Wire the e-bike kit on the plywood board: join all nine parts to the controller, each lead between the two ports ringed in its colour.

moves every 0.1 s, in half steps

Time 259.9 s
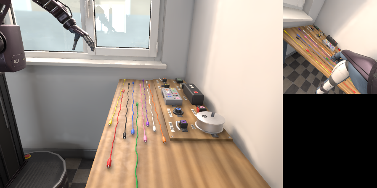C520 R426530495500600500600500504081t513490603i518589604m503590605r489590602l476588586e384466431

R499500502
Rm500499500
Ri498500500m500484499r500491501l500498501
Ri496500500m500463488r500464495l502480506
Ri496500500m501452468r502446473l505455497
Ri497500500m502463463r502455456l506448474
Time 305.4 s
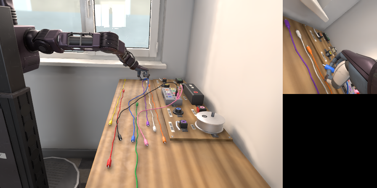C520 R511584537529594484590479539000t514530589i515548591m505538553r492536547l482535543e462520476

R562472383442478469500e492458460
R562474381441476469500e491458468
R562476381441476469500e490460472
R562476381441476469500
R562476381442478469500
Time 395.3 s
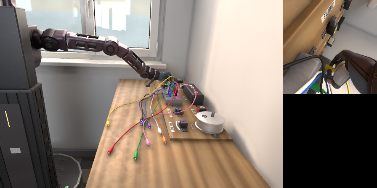C520 R555585523574533442562500578000t514530589i515548591m506538553r492535547l481535542e458527512

R495500490
R495500484
R493498481
R492498485
R491498489
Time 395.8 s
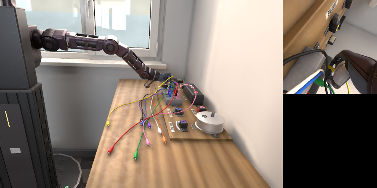C520 R555585520574533442562500578000t514530589i515548591m506538553r492535547l481535542e459526511

R490498497
R493498502
R494502505
R495506503
R496508501
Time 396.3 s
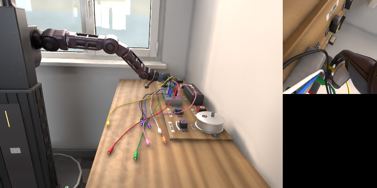C520 R554586520574533442562500578000t514530589i515549591m506538553r492535547l481535542e459525511

R496508501
hold
hold
hold
R497508501503500503500
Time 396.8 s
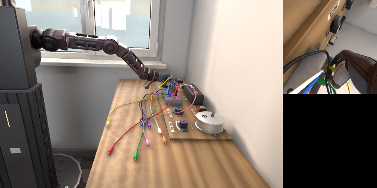C520 R554586520574533442562499578000t514531589i515549591m506538553r492535547l481535542e459526511

R498510499505500504500
R496514499505500504500
R496520499
R494524500502500501500
R494526500
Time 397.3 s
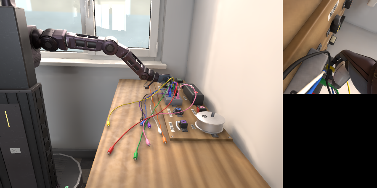C520 R554587519574536442563497578000t512532588i515550591m506538553r492535547l481535542e458528512

R494528500
R496530501501498503500
R496528501
R496524501499498504500t508523483i507472477r500501500
R495510503494500505500
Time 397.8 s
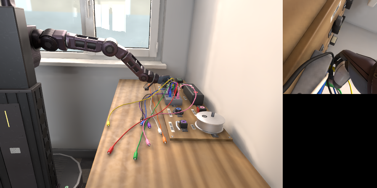C520 R554589519574536443562495578000t511533588i515551591m506538553r492535547l481535542e458529512

R497504503491500508500
R497500503
R497500503
R496500501
hold
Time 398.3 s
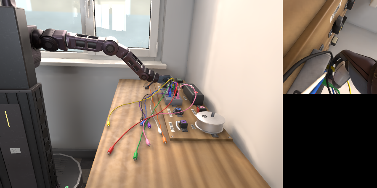C520 R554589519573536442562500578000t512533588i515551591m506538553r492536547l482535542e458527512

hold
R496500501i507473479
R497498501t505517489i505478485m500500502r500499501l500500501
Rt503503499i502492496m500499506r500498506l501499503
R495498503t502492502i500504500m500500507r500498505l501498506
R492500504t502491502i499506500l500498504
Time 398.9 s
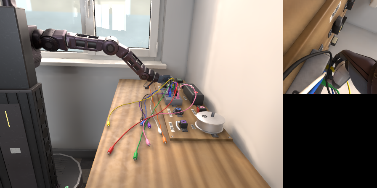C520 R554588520573536442562500578001t513530589i516551592m506537558r492534551l482534545e459527511

R487500507t501491502i498506500m500500504r500500502l500499502
R477494512t501493501r500500502l500500501
R468486515500500500500t502495501i500501500l500500501
R458478520503502503500r500500502
R450474524511504505500t501498500i500499500l500500501
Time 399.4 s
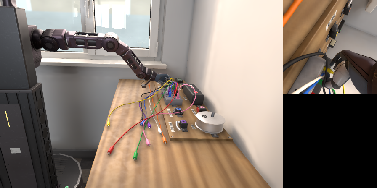C520 R550587522573537442562501578014t515520591i514557592m506537562r492534554l482533548e459521509

R449476528524510512500t499501500r500500502l500500501
R452480533536516518500t499503499l501500502
R458488539549522524500
R463494543558526529500
R467498546564528530500
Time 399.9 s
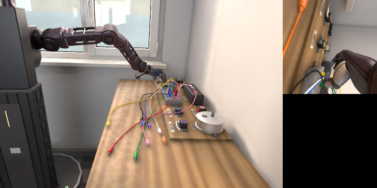C520 R537584531556565449574488567012t515522590i514556592m506537562r492534556l482533550e458511504

R467500546564528530500e498496479
R467500546564528530500e498496480
R467502544564528530500e499500483
R468502542564528530500
R466502542564528530500
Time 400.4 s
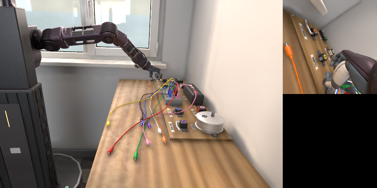C520 R529585543527595483591481538011t515522590i514556592m506537562r492534556l482533550e458510499

R466504542565528533500
R467506540564528530500
R469510539560526529500
R470516537555524526500
R475524528543518522500
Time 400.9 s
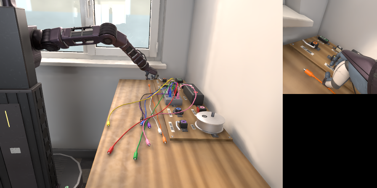C520 R521587554504595530599493509011t515522590i514556592m506537562r492534556l482533550e458511495

R481530521531512516500
R488526511517506507500
R494520506
R496512501
R498508499
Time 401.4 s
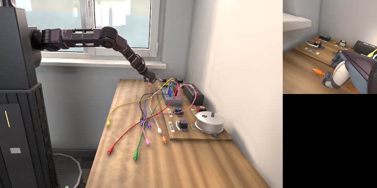C520 R518593557499590544600500502011t515522590i514556592m506537562r492534556l482533550e459515496

hold
hold
hold
R495506509
R494516519
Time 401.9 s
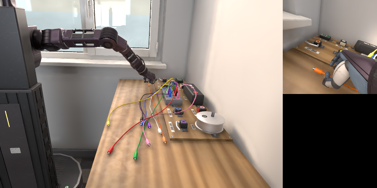C520 R518594558499590544600500503011t515522590i514556592m506537562r492534556l482533550e459516496

R494528532500498500500
R497536537500496500500
R496538532500496500500
R497532522
R496520511
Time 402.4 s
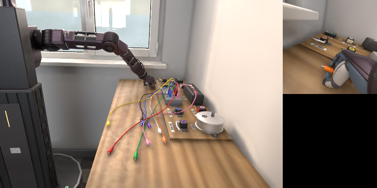C520 R518602565498590544600500505011t515522590i514556592m506537562r492534556l482533550e459522504

R497510503
R497506501
hold
R497504501
Rm499500501
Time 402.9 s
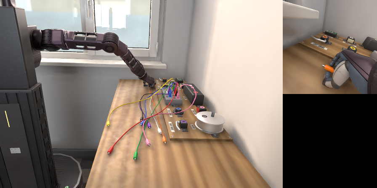C520 R518603565498590544600500505011t515522590i514556591m506537561r492534556l482533550e459523506

Rm499500502
hold
Rt499501501
Ri500499501m500500502
R497502501t500505500i501495500m500500501
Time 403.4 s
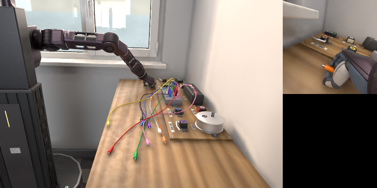C520 R518603565498590544600500505010t515523591i515555592m505536562r492534556l482533550e459523506

R497500501
Ri501495500
Ri500495500
R497498501i500495500
Rt500503498i501494497r500500499l500500499
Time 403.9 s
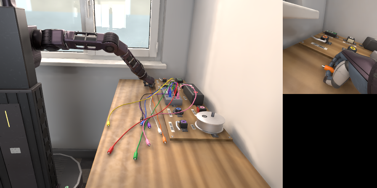C520 R518603565498590544600500505004t515527590i515550592m505536562r492534556l482533550e459523506

Rt502515491i503485489m500500498r500500498l500500498
Rt503524483i505479481r500500497
Rt504525482i505478481m501500497l500500498
Rt503523486i504480486m501500497r500500498l501500498
Rt503519490i503483490r500500498
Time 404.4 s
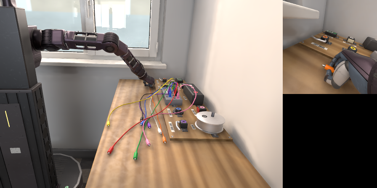C520 R518603565498590544600500505000t514529589i516548590m506537558r492534553l483533547e459522506

Rt502516491i503484491m500500497r500500498l501500498
Rt502512494i502488494r500500498l500500498
R498494499i502488493m500500497r500500498l500500498
R496484499r499500498l500500498
R496472499m500500498r499500498
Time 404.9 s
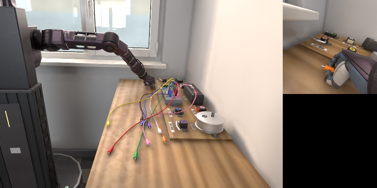C520 R518602565498590544600500505001t514529590i517548591m506537555r492534550l483533545e459522505

R496466499
R497462501
R497468501m500501499r500501499l500501499
R497478501
R496488499
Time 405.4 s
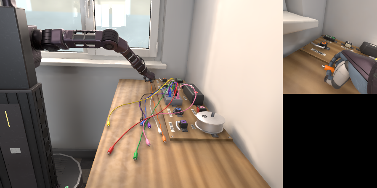C520 R518594565498590544600500505001t514529590i517548591m506537553r492534548l482534543e459518501

hold
R496496499
hold
hold
R498498499498498499500
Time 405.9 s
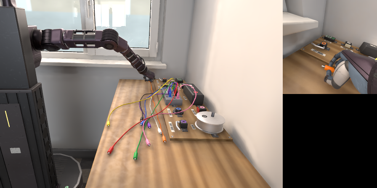C520 R518594565498590544600500505001t514529590i517548591m506538553r492534548l482534543e459518501

R500494492491496495500
R505488483482492490500
R513480466466486481500
R518474449451482474500t503513493r500501499l500501499
R522470438441476469500
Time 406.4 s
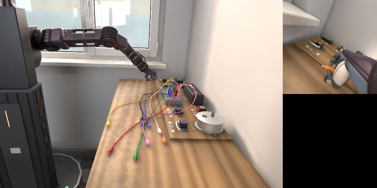C520 R521590557507598520598489516001t514529590i517548591m506538553r492535547l482535543e459515499

R523466432435474465500
R526466429432472464500
R526466429430472461500
R525468428430472463500
R525468426430472461500
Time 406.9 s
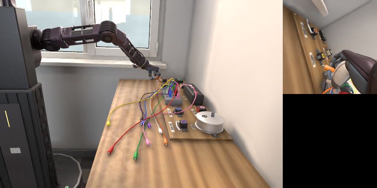C520 R529582538538588471585479548002t515528589i517548591m506538553r492535547l482535542e458508497

R526470424430472463500
R525474426432472464500e497490495
R527476427434474465500t503512494r500501500
R529482434439476466500
R534494446451482474500
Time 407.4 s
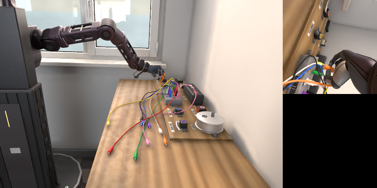C520 R538575519569548445566490574002t516528589i517548591m506538553r492536547l482535542e457505496

R538508459466486481500
R534520479482492490500
R526524491
R513518500498500499500t500513494i501486492
R504510501
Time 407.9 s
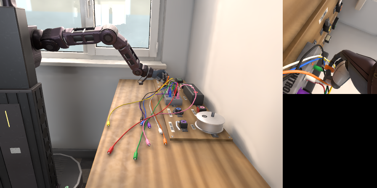C520 R545579515574537444562495578002t515528590i517548591m506538553r492536547l482535542e458512500

R498504499
R498502499
hold
R497500501
hold
hold
